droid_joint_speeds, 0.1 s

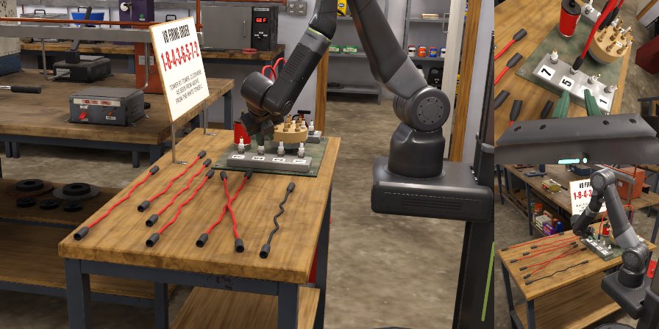R joints -20 42 108 -48 57 113, 486 -35 111, 3 -66 -75, -83 -44 35, 28. Torso joints 498. Base. Camera 190 1677 576, 19 -93 -30, -98 -20 2

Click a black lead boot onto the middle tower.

[-0.22, -0.02, 0.03, 0.34, -0.03, -1.54, 0.74, 0.000, 0.000, 0.000, 0.00]
